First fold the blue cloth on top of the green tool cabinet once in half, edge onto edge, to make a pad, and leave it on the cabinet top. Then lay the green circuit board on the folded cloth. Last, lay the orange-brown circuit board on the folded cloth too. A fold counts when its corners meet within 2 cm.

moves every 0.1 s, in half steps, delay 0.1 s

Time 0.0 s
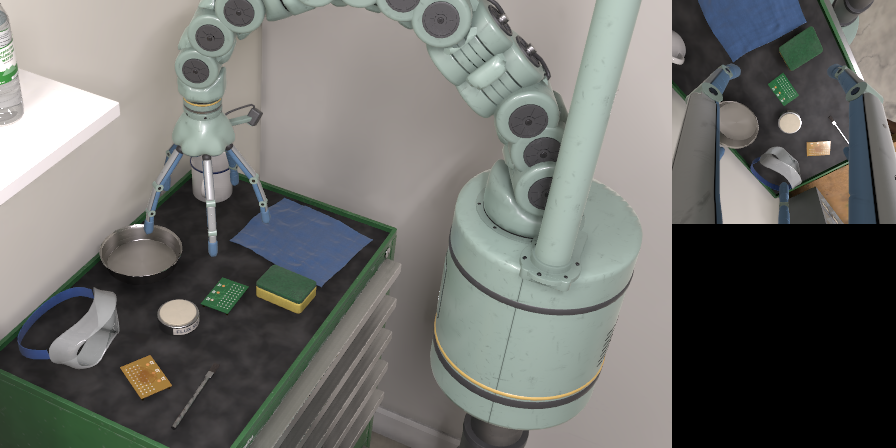C539 R463755569500600500458500409182t500400692i595469692m559581692r441581692l405469692e505645564

hold
R505504505500504500500t500506500i494502500m497495500r503495500l506502500
R513510515500512500500t500512500i489504500m493491500r507491500l511504500
R525516527500520500500t500511500i489503500m493491500r507491500l511503500
R535522540500528500500t500508500i490503500m494491500r506491500l510503500
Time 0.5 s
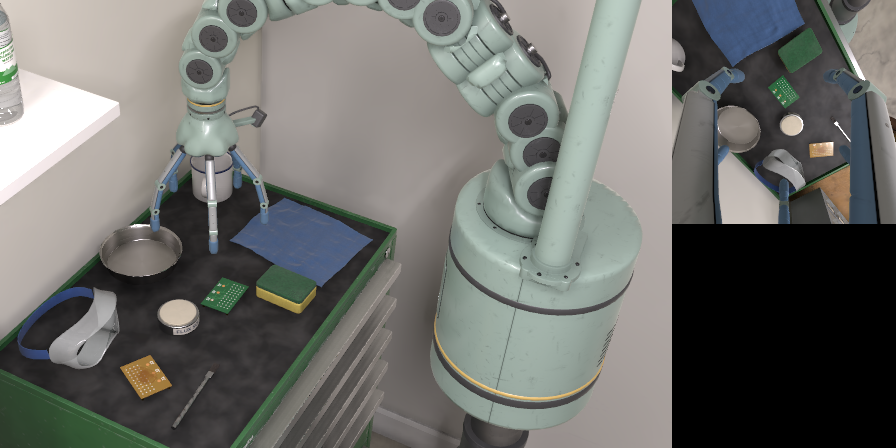C539 R464755570500600500455500411173t500407692i588471692m555575692r445575692l412471692e506645565

R540526547500532500500t500505500i490503500m494491500r506491500l510503500
R541526549500534500500t500505500i490503500m494491500r506491500l510503500
R543526548500534500500t500506500i496501500m498497500r502497500l504501500
R543528548500534500500t500508500i496501500m498497500r502497500l504501500
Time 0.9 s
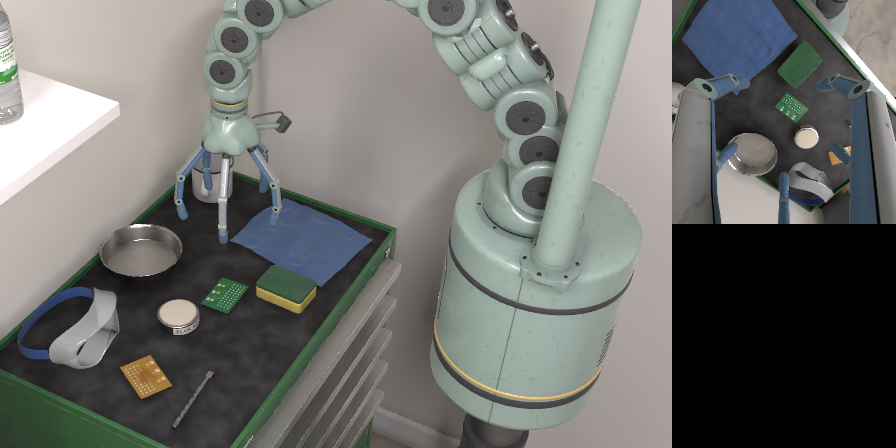C539 R473762580500600500433500425145t500418692i573476692m545562692r455562692l427476692e510646573

R541528549500534500500t500499500i495502500m497496500r503496500l505502500
R541528549500536498500t500510501i478507500m486481500r514481500l522507500
R543528548500536498500t500502500i500500499m500499500r500499500l500500499
R543526548502534500500t500510500i495502500m497495500r503495500l505502500
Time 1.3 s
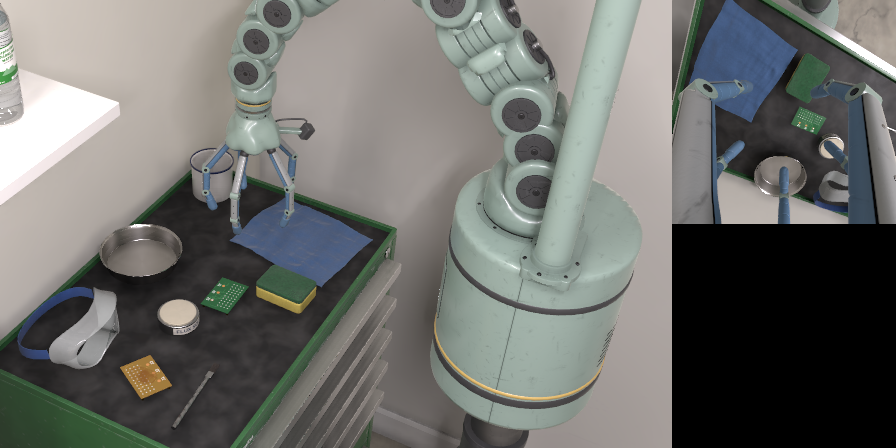C539 R481767590500600499418500442129t500423692i564479692m540555692r460555692l436479692e514648581

R532520535502524500500t500498499i511496499m507509499r493509499l489496499
R515510515500512500500i506498500l494498500
Ri507498500
hold
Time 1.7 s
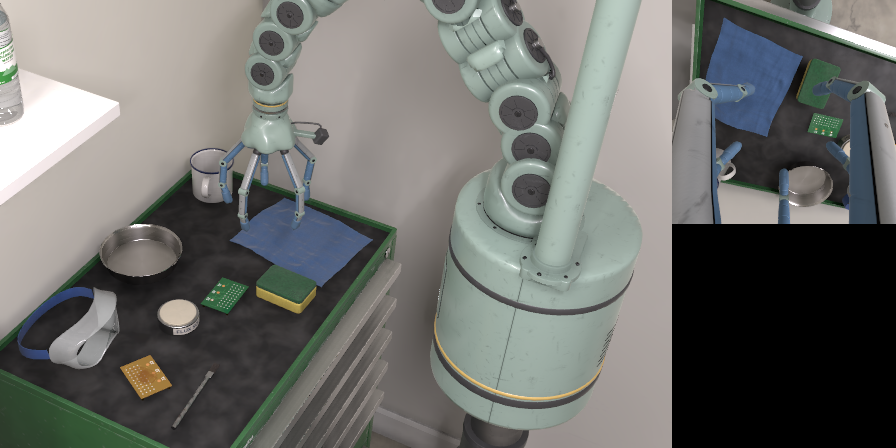C539 R488771597500600500409499458134t500426692i569477691m543559691r457559691l431477691e517650587

hold
hold
R516512520500514498500
R535522540500528500500
R543528549500534500500
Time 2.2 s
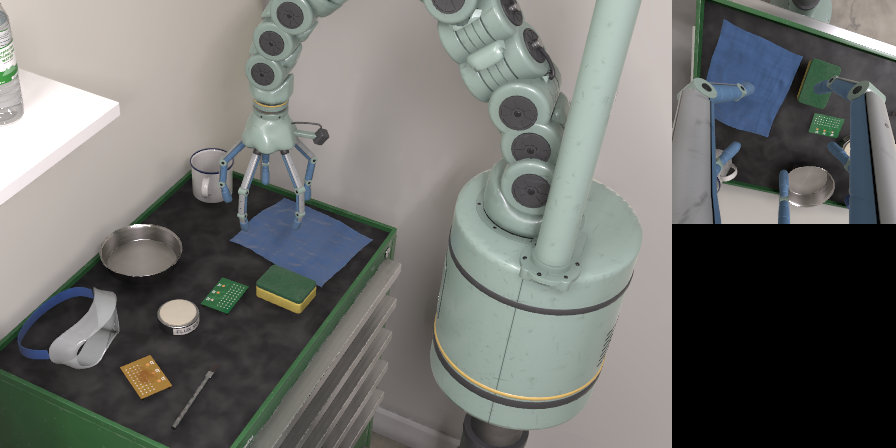C539 R489772598500600500408500462135t500426692i570477692m543560691r457560691l430477692e517650588

R541528549502534500500
R540534547502534500500
R542540545500534500500
R535554538500528500500
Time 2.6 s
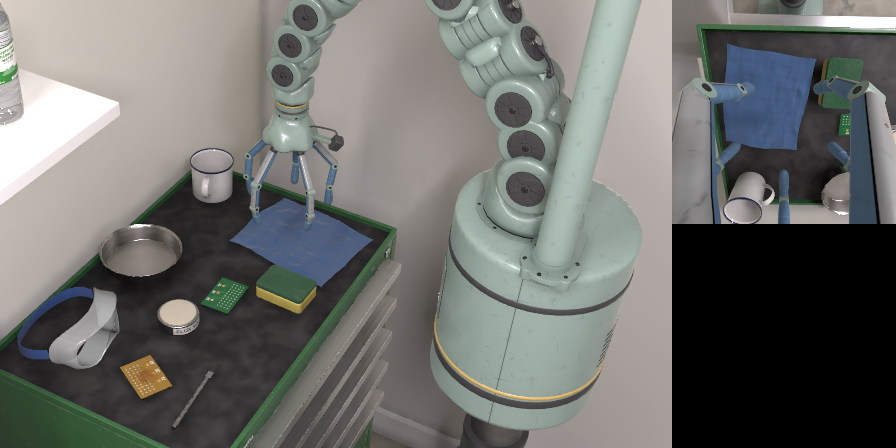C539 R497778607500600500401500483135t500426692i570477692m543560691r457560691l430477692e521654597

R525564527502520500500
R517556518502512498500
R510536510502508500500
R505518505
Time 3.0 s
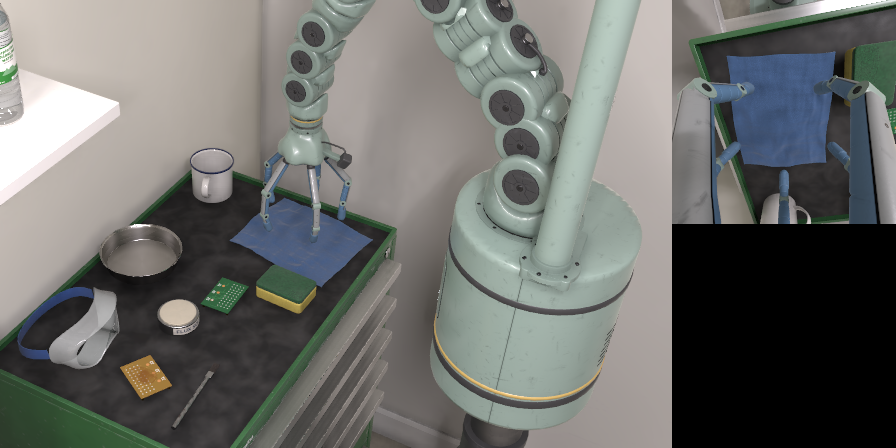C539 R504790615500600500400500503135t500426692i570477692m543560691r457560691l430477692e521664604

R502506500
hold
hold
hold
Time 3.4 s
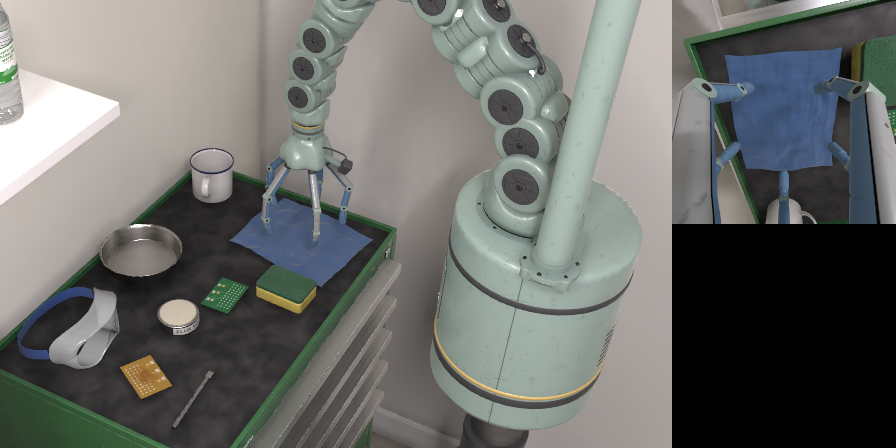C539 R504793616500600500400500504135t500426692i570477692m543560691r457560691l430477692e521665605

hold
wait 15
R498518498
R498536498498500500500
R496544497
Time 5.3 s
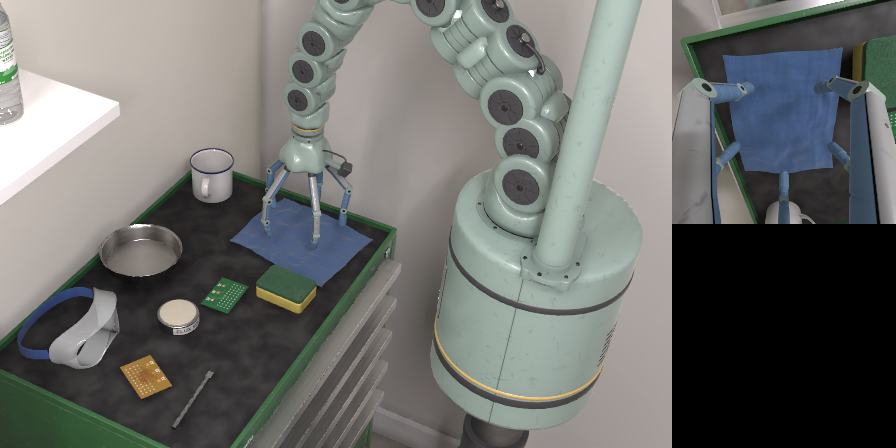C539 R504795615500600500400500504135t500426692i570477692m543560691r457560691l430477692e521667605

R496540499
R498532500
R498524500
R498512502
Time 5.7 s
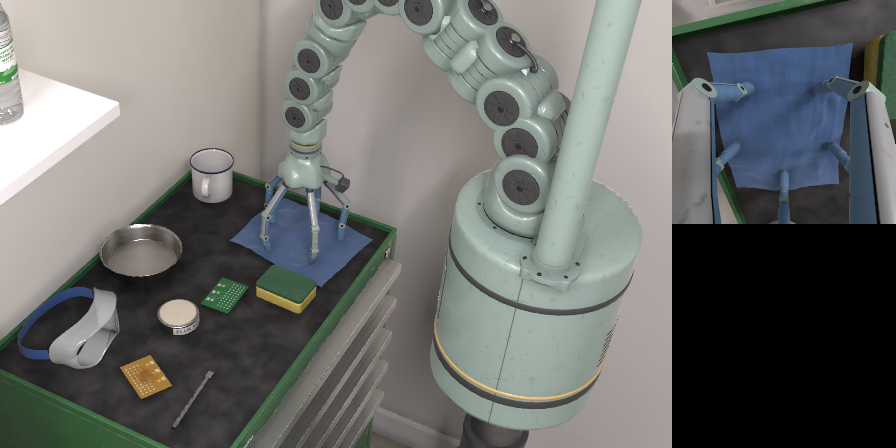C539 R504803615501600499400501504135t500426692i570477692m543560691r457560691l430477692e518674607

hold
hold
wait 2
R500502500
R500504500
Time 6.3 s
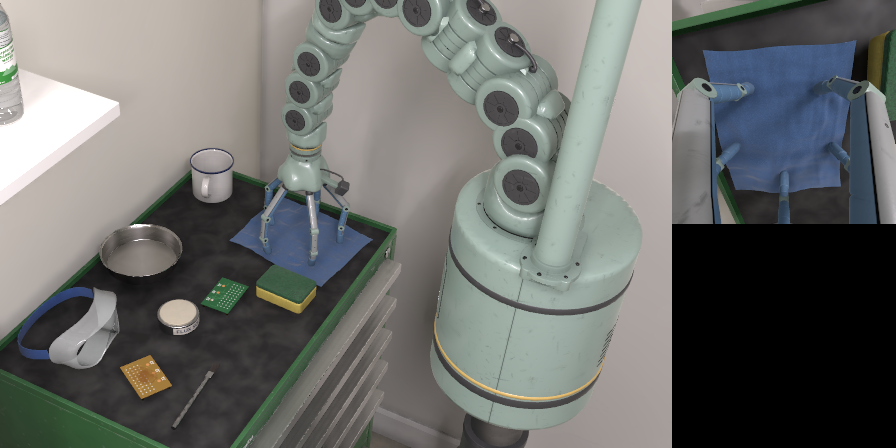C539 R504804615500600500400500504135t500426692i570477692m543560691r457560691l430477692e518676607

hold
Rl499500500
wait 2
R491504504500492500500
R480504506500482500500m501501501
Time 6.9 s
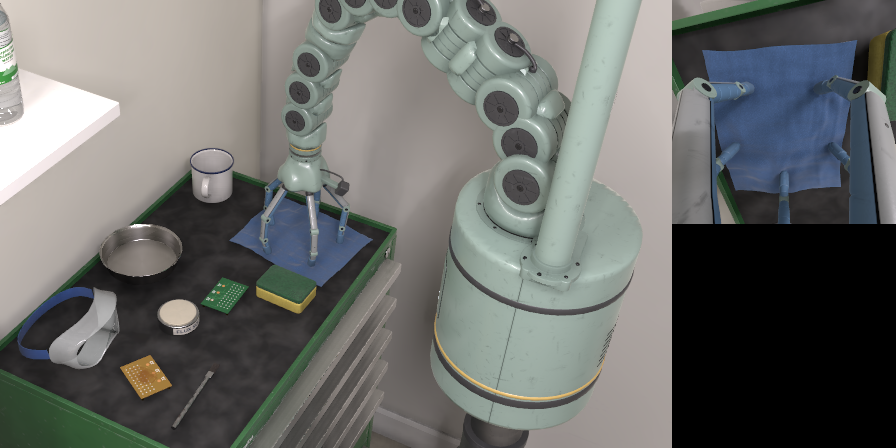C539 R504805615500600500400500504135t500426692i571477692m543560691r457560691l430477691e518676607

R472502509500476500500
R468504508500472500500
R471504502500472500500
R472504498500472500500
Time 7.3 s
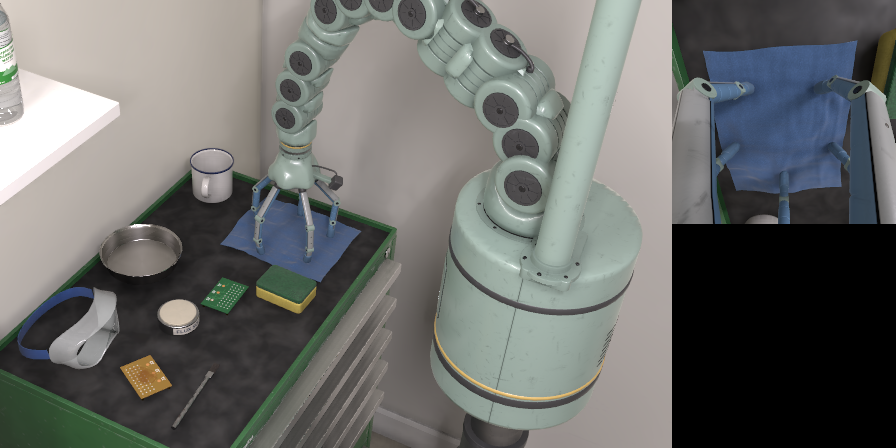C539 R498805617500600500401500488136t500426692i571477692m544560692r457560691l429477691e516677607

R472504496500472498500
R473504493500472498500m500501499
R473504491500472500500
R473504493500470500500
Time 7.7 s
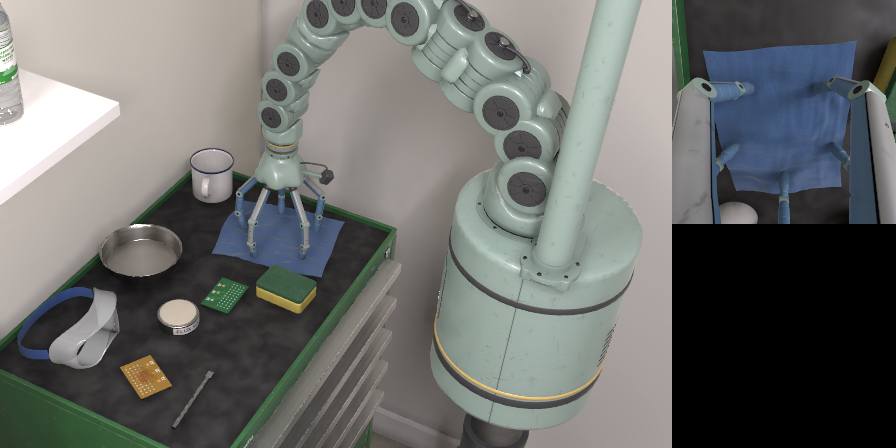C539 R493805616500600499405500468135t500426692i571477692m543560692r457560691l429477691e512679605

R475504495500470500500
R474502497500470500500
R476502499500472500500l501500500
R475504501500472500500
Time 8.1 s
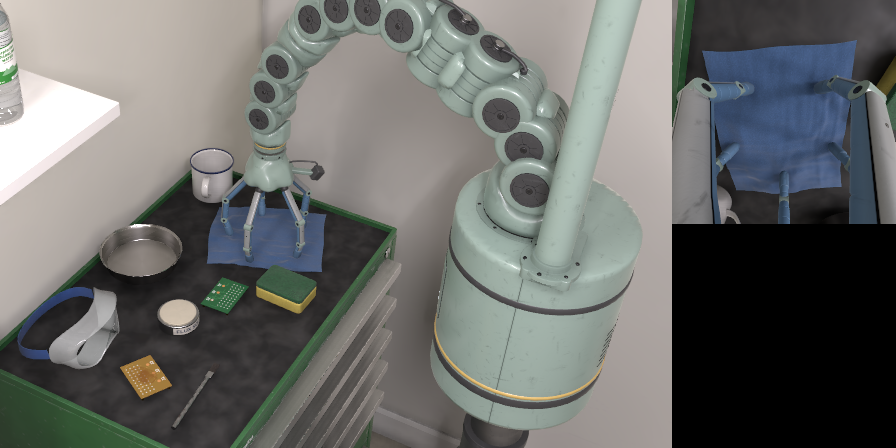C539 R487805615500600500414500449136t500426692i571477692m544560691r457560691l429477691e509680603

R475504503500472500500
R477504502500472500500l500500501
R478502500500472500500m500500501
R477504502500472500500i499500500r499501501
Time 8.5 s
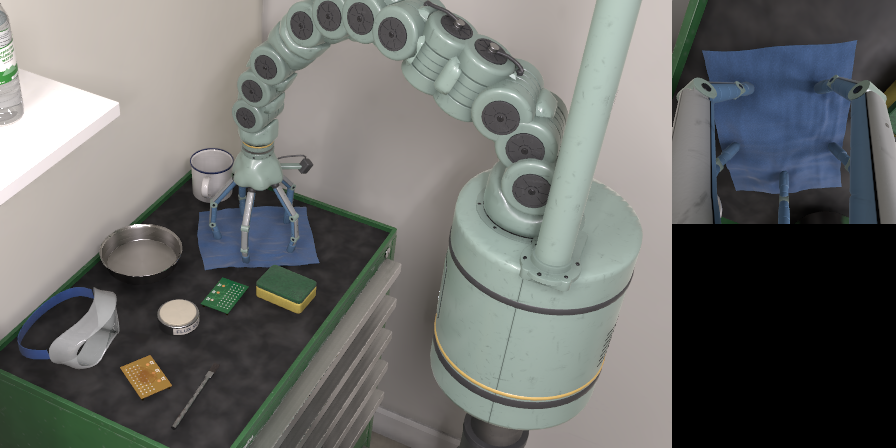C539 R482805616500600500426500432136t500426692i571477691m544560691r457560691l429477691e506682602

R477504504500474500500
R481504502500478500500
R490504498
Rm499499500
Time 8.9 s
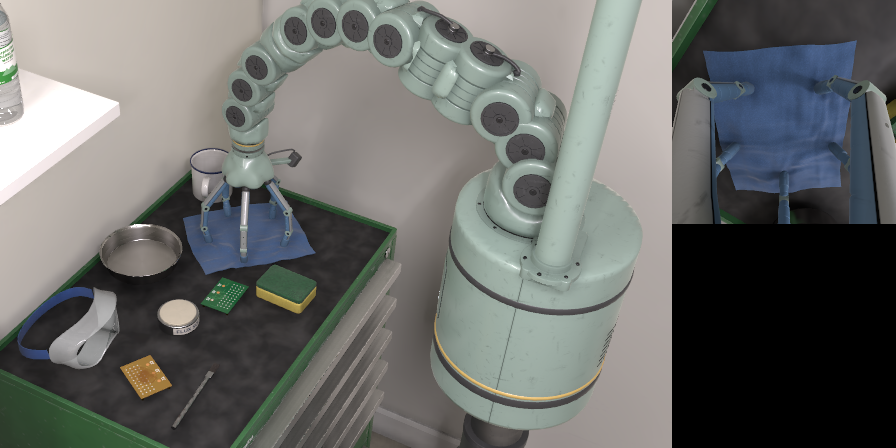C539 R477804617500600500440500420137t500426692i570477691m544561692r456560692l430477692e504683600

Rr500500499
hold
Rl500500499
R508504500500504500500
R515504499500510500500
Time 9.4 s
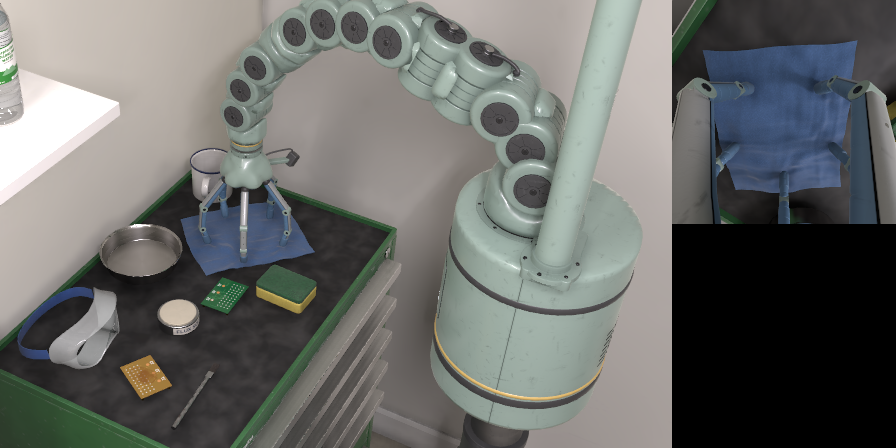C539 R477805617500600500441500419136t500426692i570477691m544560691r456560691l429477691e504684600

R519504498500512498500
R517504495500510498500i501500500
R511504496500506500500m499499500
hold
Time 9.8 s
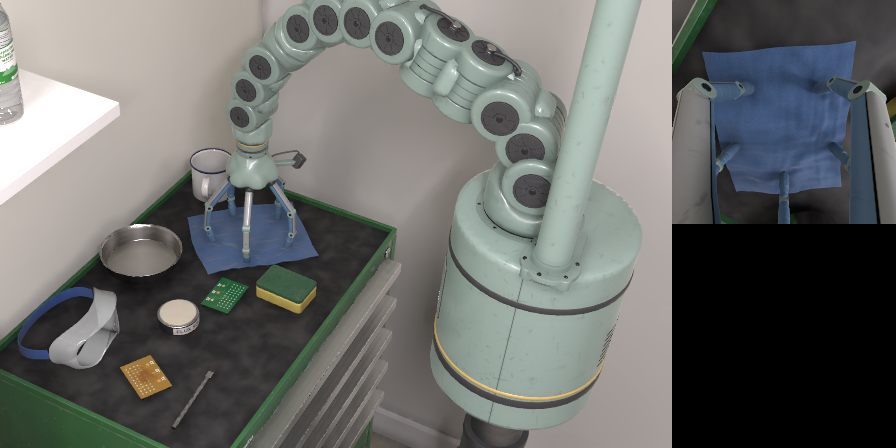C539 R480805616500600500435500424136t500426692i570477691m544560691r456560691l429477691e505683601

R502502500l500500501
Ri501500500
R500500500
R500486500500502500500
R498468502502506500500t500503500i497501500m498497500r502497500l503501500
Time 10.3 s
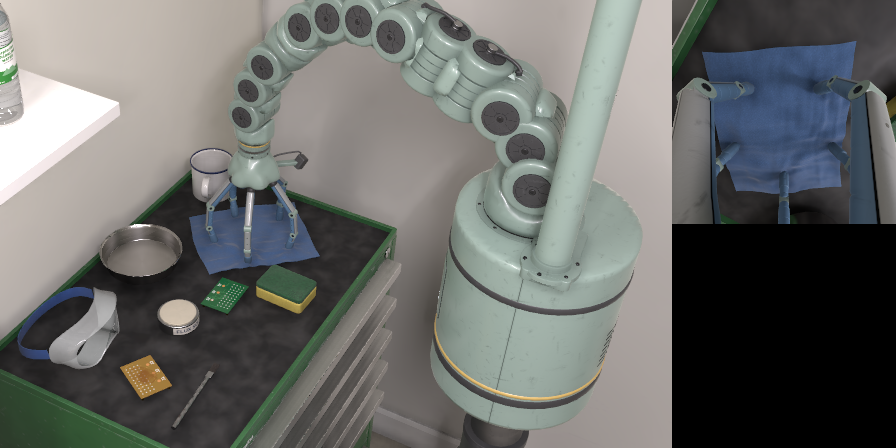C539 R481805616500600500435500424136t500426691i570477691m543560691r456560691l429477692e506682601

R494458501506516501500t500508500i491503500m495493500r506492500l508503500
R488462498508526502500t500511500i488504500m493490500r508489501l511503500
R485466495509532504500t500509500i488504500m493490500r508489500l511504500
R484466497511534506500t500505500i488504500m493490500r507490500l511504500
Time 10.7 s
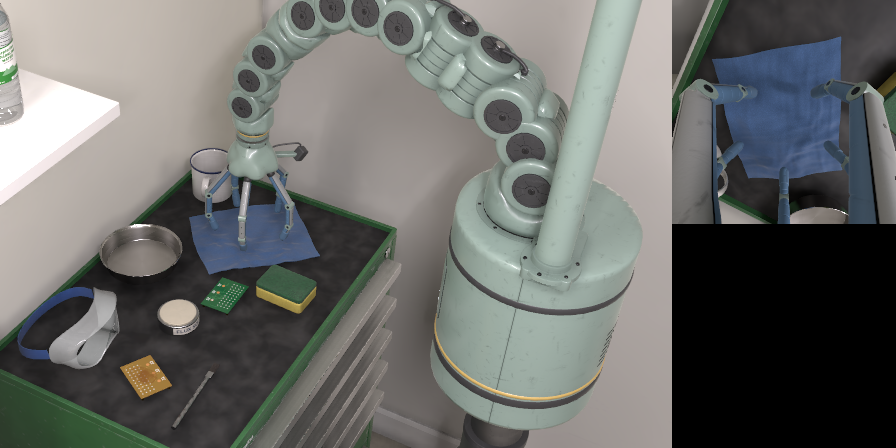C539 R479797616499600504427502432119t500434691i562480691m538553691r462553691l437479692e506675599

R486468497511536506500t500504500i488504500m493490500r507490500l511504500
R484474497509534506500t500505500i488504500m493490500r507490500l511504500
R484480497509534508500t500508500i489504500m493490500r507490500l511504500
R484484497509534508500t500510500i489504500m493490500r507490500l512504500
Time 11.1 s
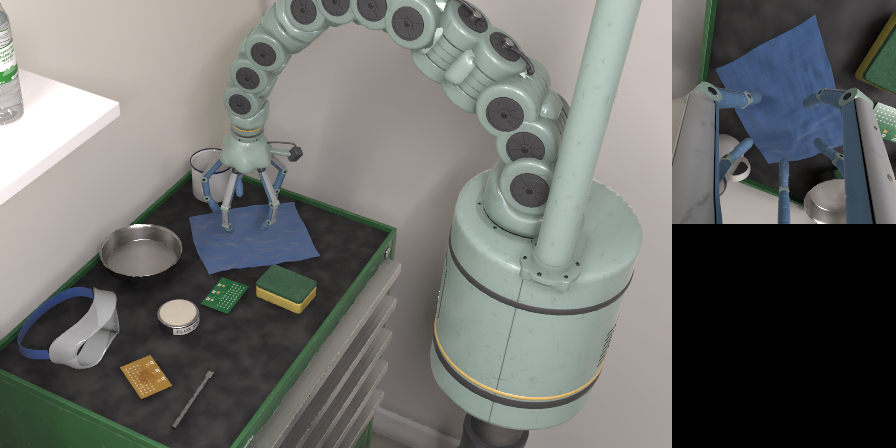C539 R475790616496599512412503453093t500441691i547485691m529540691r471540691l451484692e505669593

R484492497509534508500t500512500i489503500m493491500r506491500l512504500
R482498496510534510500t500512500i495501500m497496500r503496500l505502500
R484502497510534512500t500512500i496501500m498497500r502497500l505502500
R486504497508534512500t500501500m499498500
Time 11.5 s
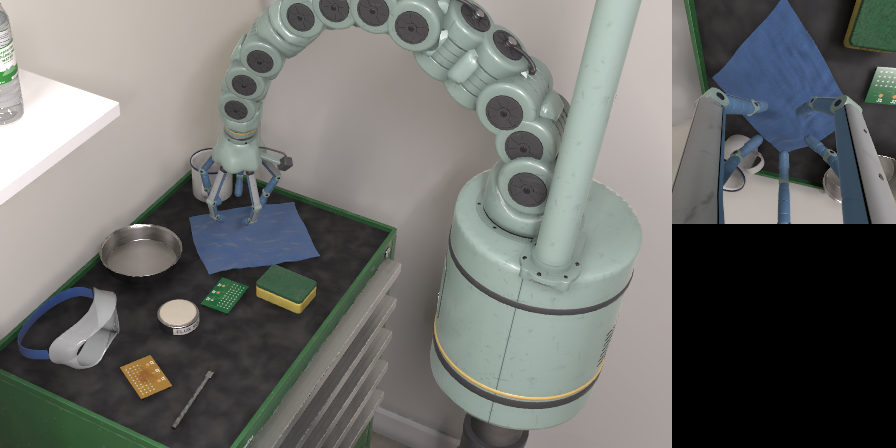C539 R472788616494598520403499477065t500456692i534489691m521529691r479529691l464488692e503668586

R484506497508532512500t500511497i481506495m488484495r512484495l521507495
R482506496510532512500t500503500i499500500m500499500r500499500l501500500
R484506497509534514500t500504501
R484506497507532516500
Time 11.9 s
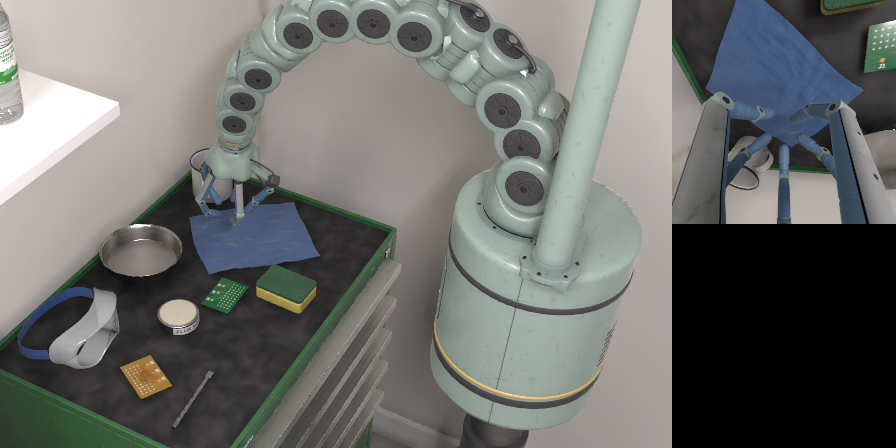C539 R468789616492595529400491501042t500467690i523493689m514520689r486520689l477493689e501671579

R484506499507532516500
R484506497507532516500
R484506497509532516500i501500500
R484506497509532518500
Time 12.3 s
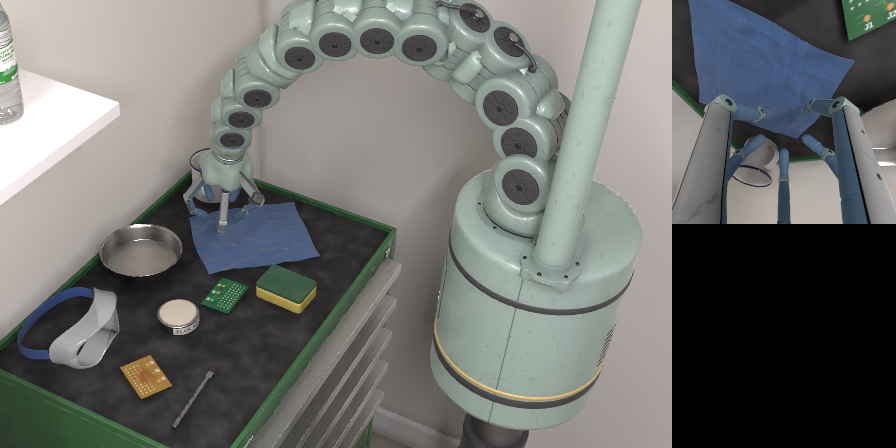C539 R465790616490593536405480524055t500466692i532490691m520527691r480527691l468489692e500675572

R484506497507530518500
R486508497507530518500
R488508498505526517500
R489506496503520515500
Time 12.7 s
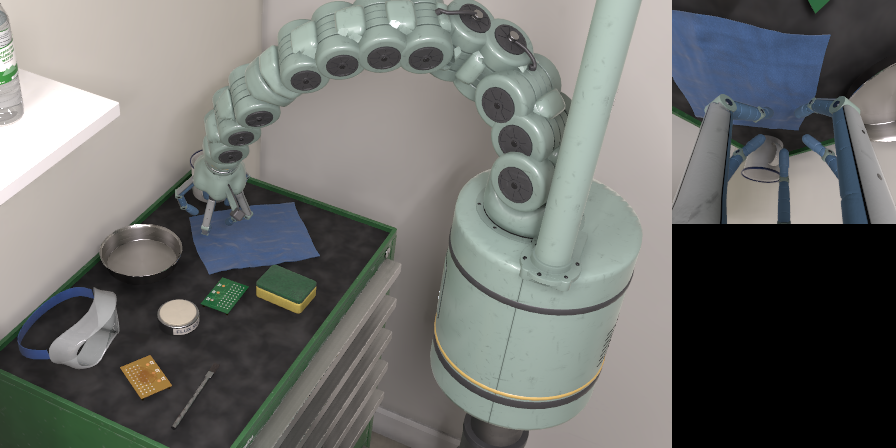C539 R462791616487589544415468541055t500466692i532489691m520527691r480527691l468489692e501680567

R492502498502512509500
hold
hold
hold
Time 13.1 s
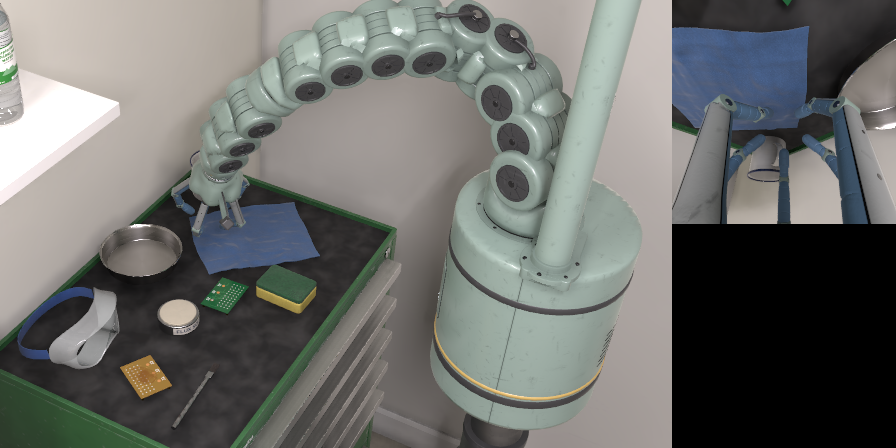C539 R460792616486587548424460551055t500466692i532489691m520527691r480527691l468489692e501683565

R502516502
R503534507e491522513
R503538507e493528515
R502532502
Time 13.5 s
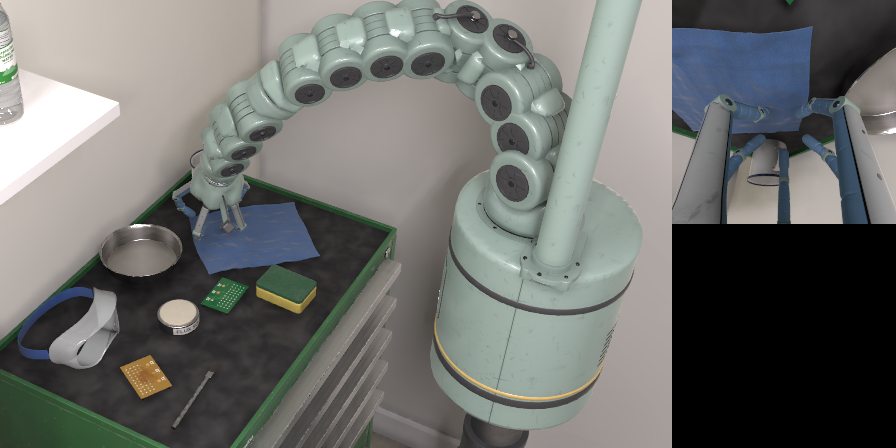C539 R460795617486587548424460551055t500466692i532489691m520527691r480527691l468489692e501685567

R502526502
R502522500t500504500i498501500m499498500r501498500l503501500
R500514500t500506500i496501500m497496500r503496500l505502500
R500506498t500505500i496501500l505502500
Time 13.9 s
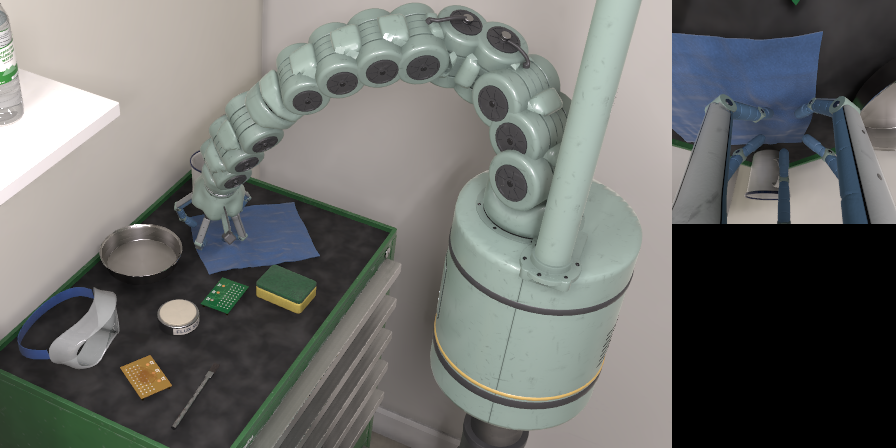C539 R460801617486587548424460551053t500468691i532490691m520527691r480527691l468490692e501691570

R500506498t500504500i497501501m497496500r503496500l505502500e493498494
R501504496t500504500i497501501m497496500r503496500l505502500e487498493
R501504494t500504500i497501500l505502499
R503504496t500504501i497501501m497496500r503496500l505502500
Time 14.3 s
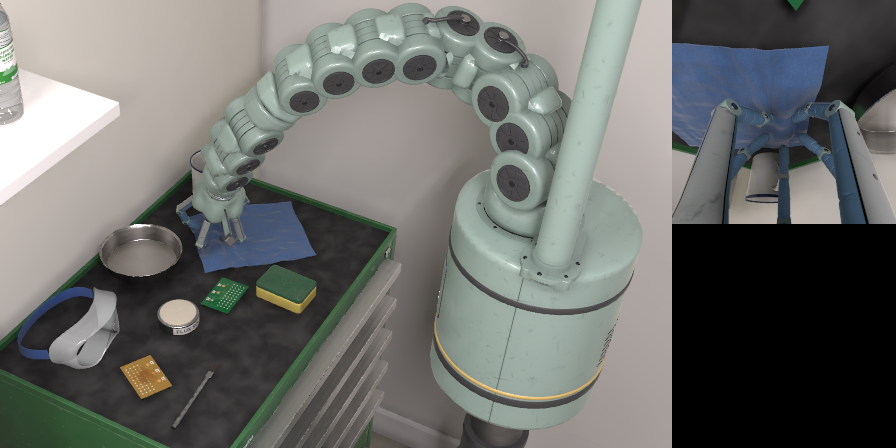C539 R461802617486587547424460551041t500475691i525492691m516522691r484522691l474492692e499690569

R501504496t500503501i497501501m497496500r503496500l505502500
R501504496t500504500i497501501
R501504496t500504500i496501500m497496500r503496500l505502500
R503504496t500504500i496501500r503496500l505502500
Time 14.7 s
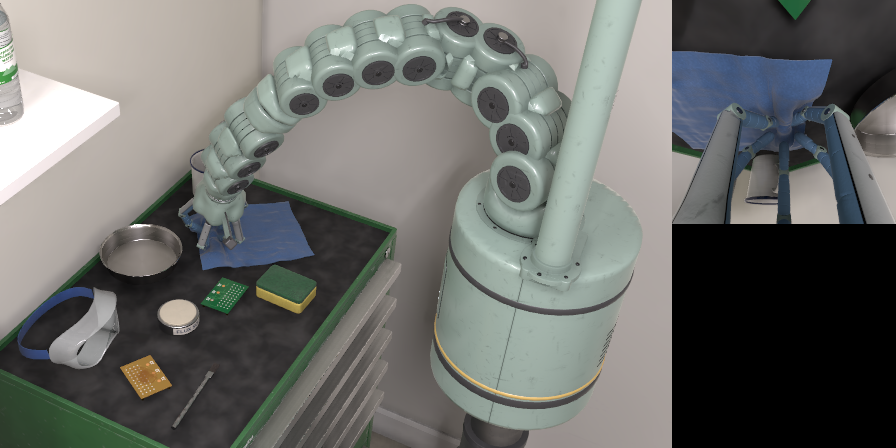C539 R461803615486587548424460551028t500482691i519494691m513517691r487517691l481494691e500691568

R501504496t500504501i497501501m497496500l505502500
R501504496t500504500i497501501m497496500r503496500l505502500
R501504496t500505500i496501500m497496500r503496500l505502500
R503504496t500505500i496501500m497496500r503496500l505502500
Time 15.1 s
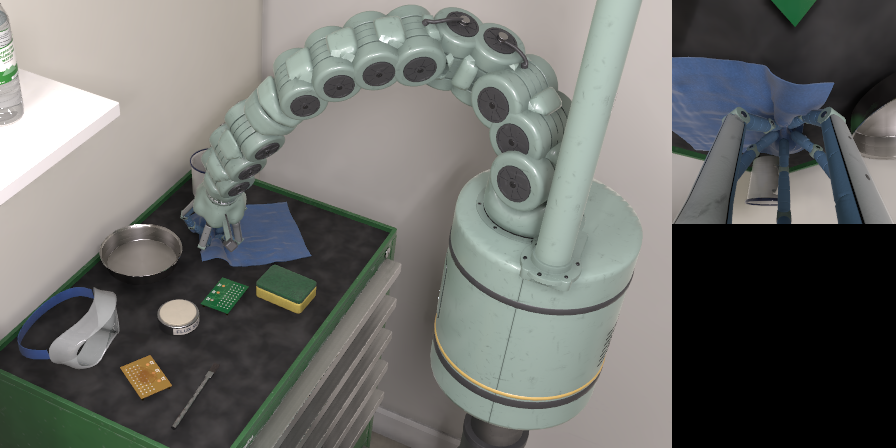C539 R461803614486587548424460551016t500488691i513496691m509512691r491512691l487496692e500691567

R503504496t500504500i497501501m497496500r503496500l505502500
R501504496t500505500i497501501m497496500r503496500l505502500
R501506496t500501500i495501500m497496500r503496500l506502500
R501508494t500500499i495502500m497495500r504495500l507502499
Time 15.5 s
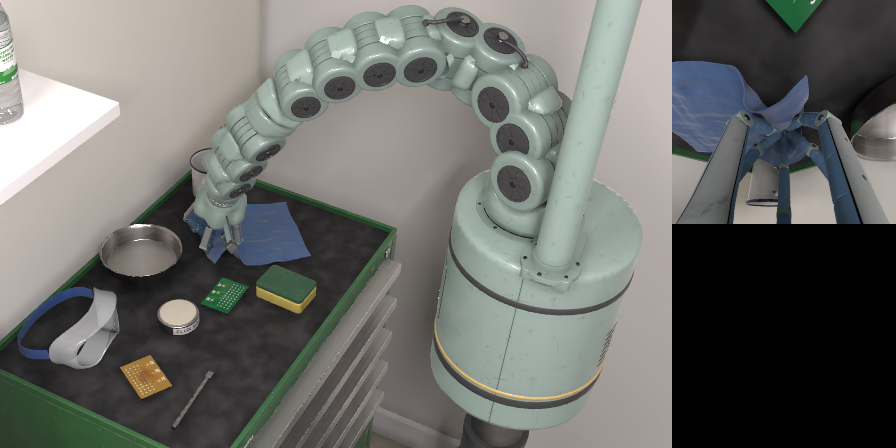C539 R461804614486587548424460551007t500491692i511496692m506508692r494508692l492497692e500691567

R501508494i499500499m496494499r504494499l508503498
Rm495493498r505493498l509503498
Rm494492498r506492498
Rm497496498
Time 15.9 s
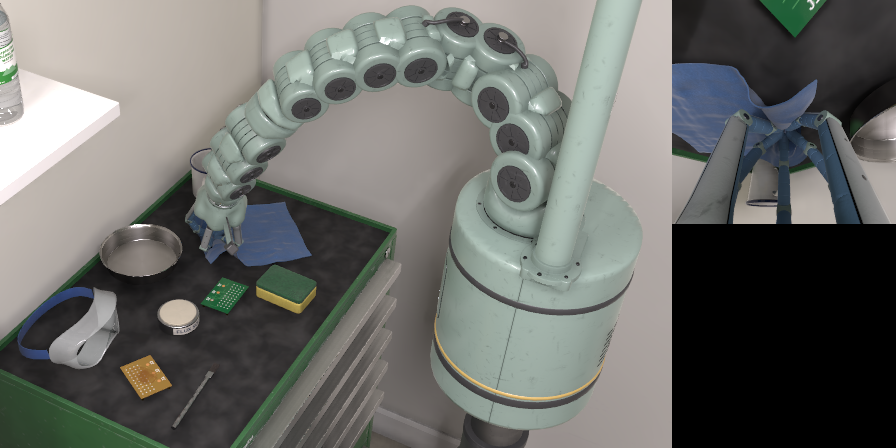C539 R462804613486587548424460550006t500491691i510497691m505507693r495507693l494498694e500692566

Rm496495497r504494497l506502497
Rt500504498i494502498m492490494r508490494l513504494
Rt500506498i492503497m491488494r509488493l514505493
hold
R500506498
Rt500505498
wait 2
R506496499494500499500
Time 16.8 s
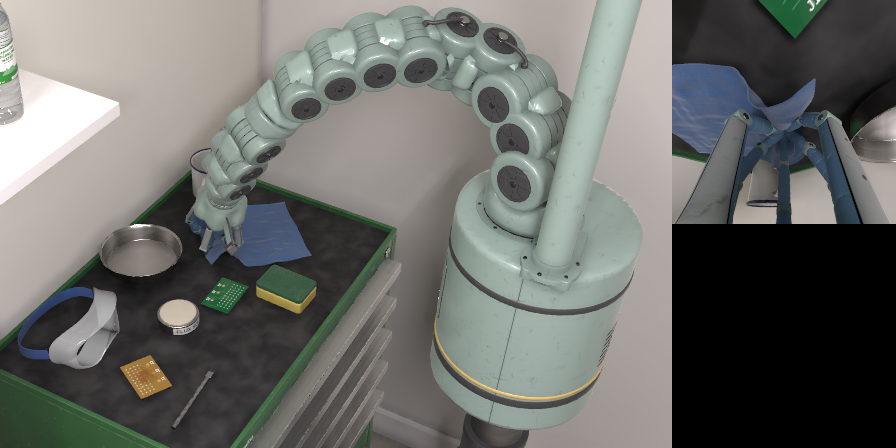C539 R462804613486587548424460551004t500491691i510497691m505506693r495506693l495498693e500692566

R510482500488500500500
R512470502485502503500
R512466500483502505500t500504499i494502498m493490495r507490495l511504495
R515464505480502506500
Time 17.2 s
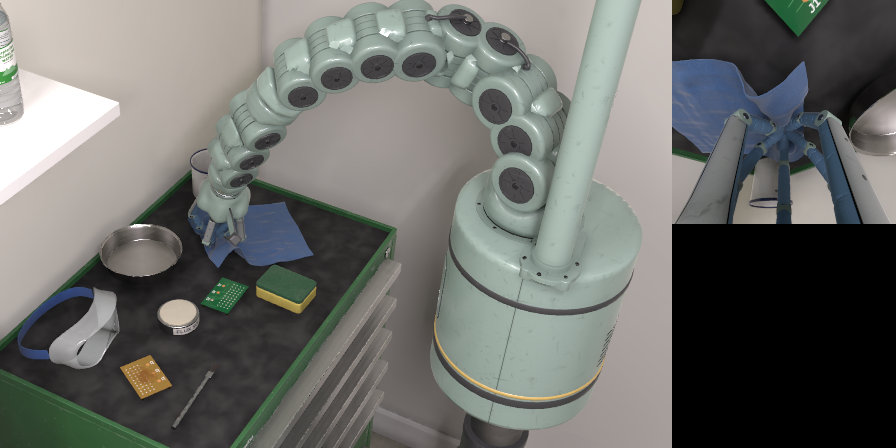C539 R463801613485590542424463554004t500491691i510497691m505506693r495506693l495498693e499685567

R519462508478504510500
R522466511474506515500
R526470513472506519500
R530474514473508521500
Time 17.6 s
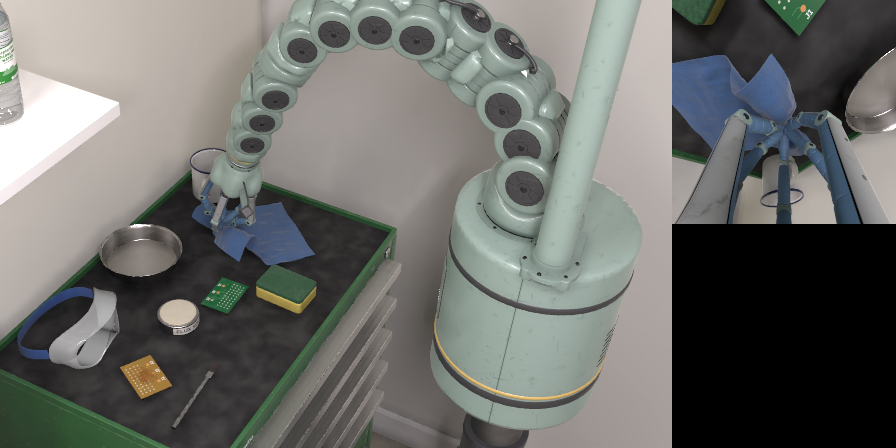C539 R467793613479594527429466561005t500490691i511497691m505507693r495506693l495498693e503672579

R534478515475510524500
R542482517477510524500
R545488517478512526500
R552496517480512529500
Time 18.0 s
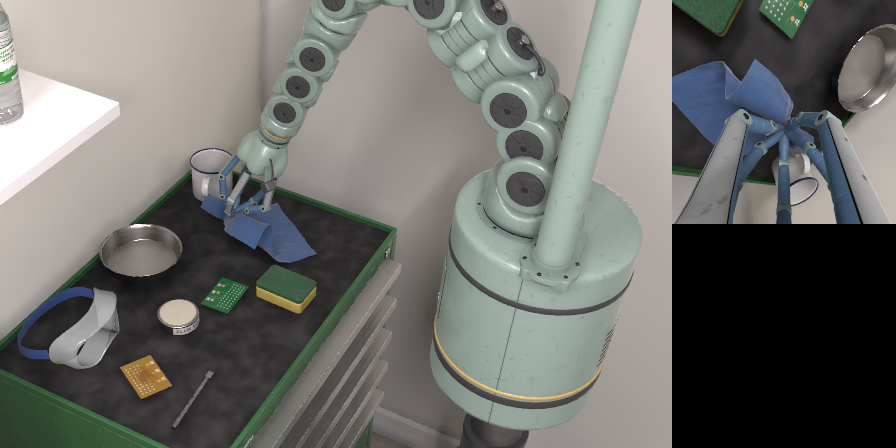C539 R473788615463592512439467572005t500490691i511497691m505507693r495506693l495498693e520666600

R550498516482512529500
R552504515486512530500l512504495
R552510515490512531500l511504495
R553516513494512531500t500505498l512504495e644584555
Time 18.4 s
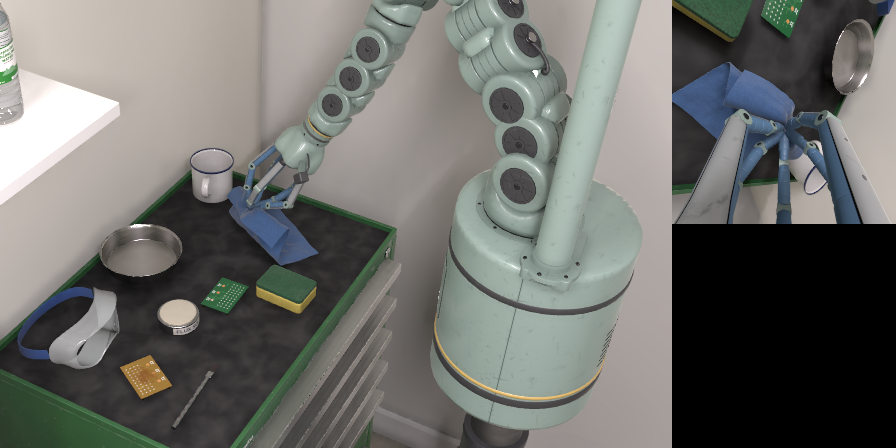C539 R481787618448585505451466580005t500490691i511497691m505507693r495506693l495498693e546673619

R553520511498512532500i493502497m492489495r508489495
R551522510502510533500t500506498i492503497r508489494l513504494
R547522509502510531500t500505498i493502497
R539520510501508525500t500506498i492503497m492489494
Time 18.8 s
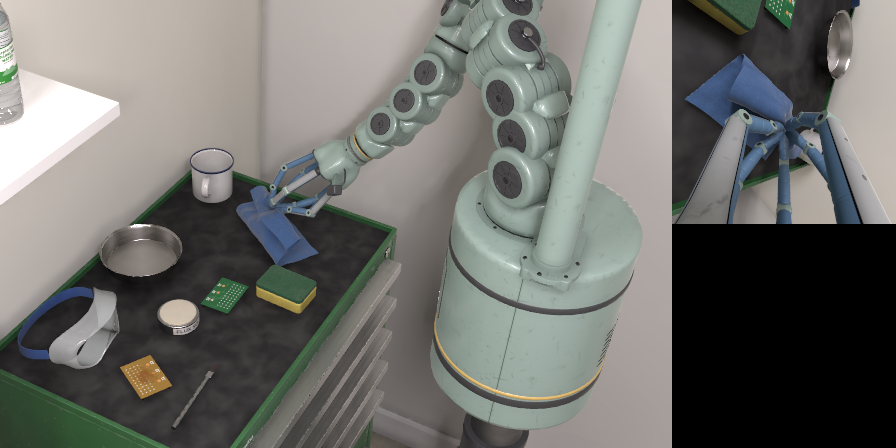C539 R493790621428569509470457585004t500491691i510497691m505506693r495506693l495498693e575692628

R528514504500506518500t500504498i494502498m493490495r507491495l511504495
R514506501500502510500e538534495
R504502499499500504500
hold
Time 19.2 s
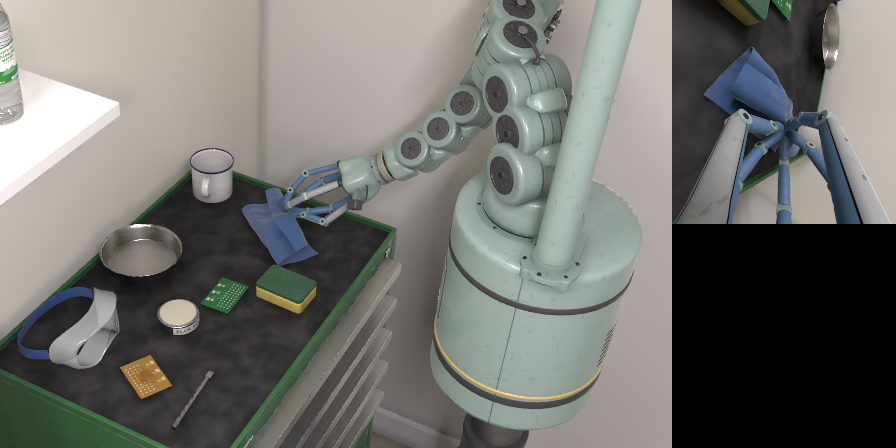C539 R498792622419558513481453586005t500490691i510497691m505506693r495506693l495498693e591706627

hold
hold
R494502499500498502500
R485502495497496505500
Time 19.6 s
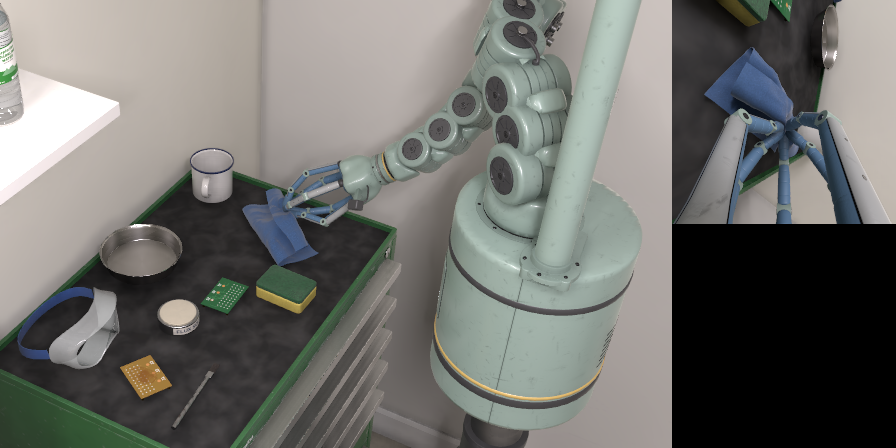C539 R498792622419558513481453586005t500490691i510497691m505506693r495506693l495498693e591706627

R481502494496496507500
R481502492496496507500
R484502491494496507500
R484502491495496505500
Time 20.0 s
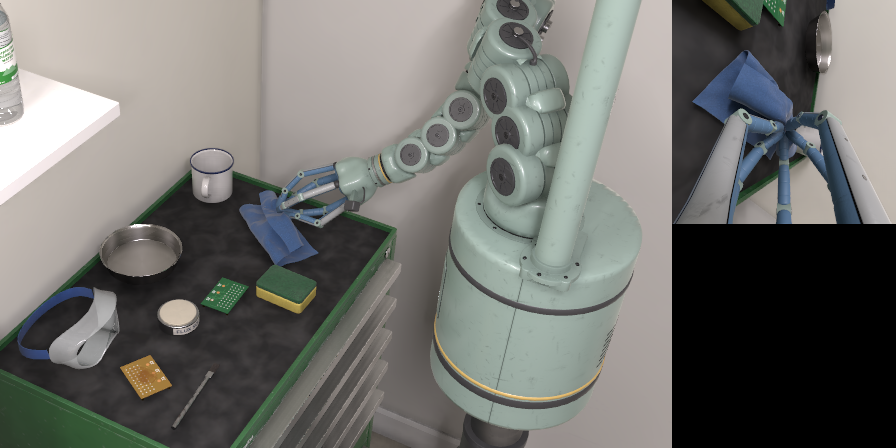C539 R495792621416554509480454587005t500490691i510497691m505506693r495506693l495498693e587707629

hold
hold
hold
R500502500
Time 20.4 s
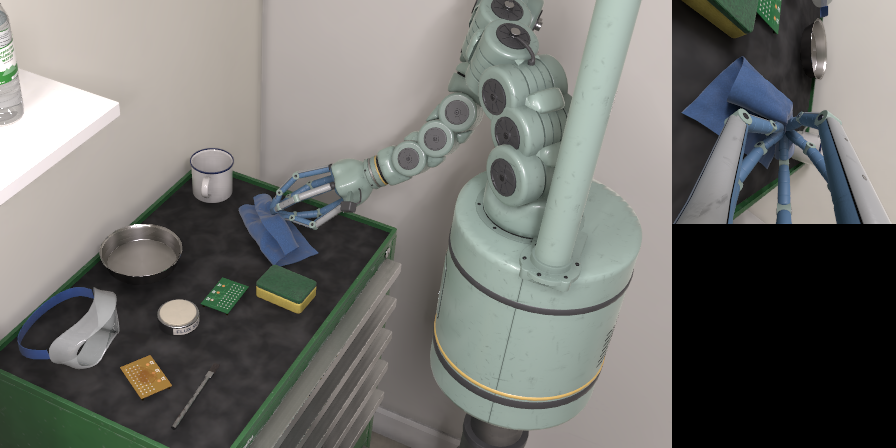C539 R492792620415552507480456587005t500490691i510497691m505506693r495506693l495498693e583707630

hold
R500500500
R500500500500498502500
R495500503500494500500
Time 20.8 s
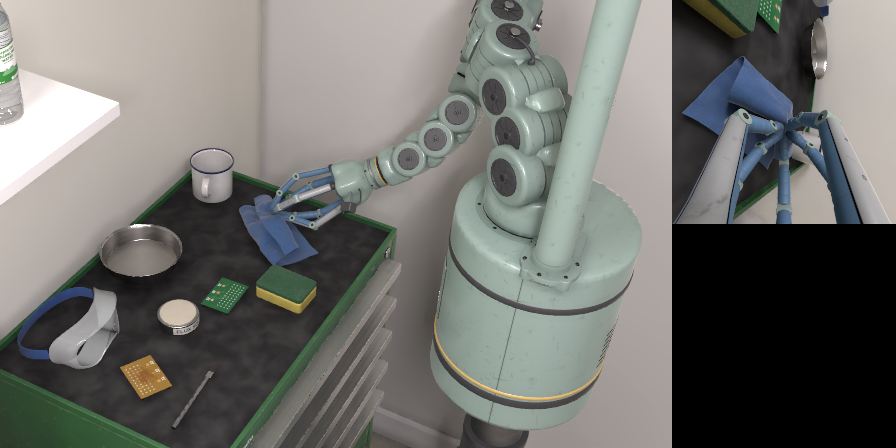C539 R492793620415552507480456587005t500490691i510497691m505506693r495506693l495498693e583707630

R491500506500492500500
R491500506500492500500
R491500502500492500500
hold
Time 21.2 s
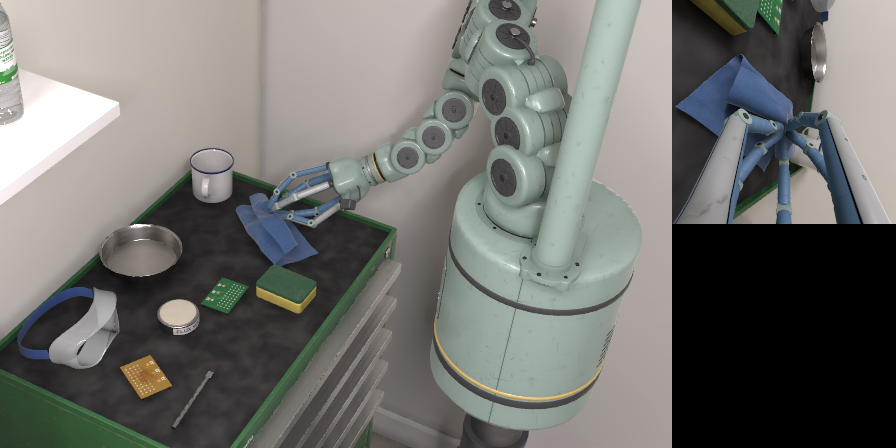C539 R491793621414552502475456586005t500490691i510497691m505506693r495506693l495498693e579705632

hold
hold
R500500502
hold
